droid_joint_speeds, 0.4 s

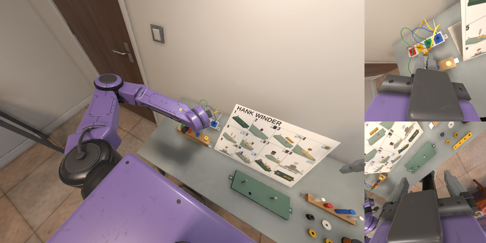R joints 155 77 52 120 65 133 -158, 380 -330 384, 0 0 -100, -48 -88 0, 94. L joints 87 51 81 132 -113 -98 81, 493 140 209, 68 5 -73, -42 -79 -45, 11. Torso joints 787. Base. Camera 111 38 712, 48 30 -82, 53 -85 0

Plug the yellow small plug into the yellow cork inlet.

[0.00, 0.00, 0.00, 0.01, 0.00, 0.00, 0.00, 0.00, -0.55, -0.29, -0.12, -0.12, -0.60, -0.15, 1.46, 1.00, 0.002, 0.000, 0.000, 0.000]
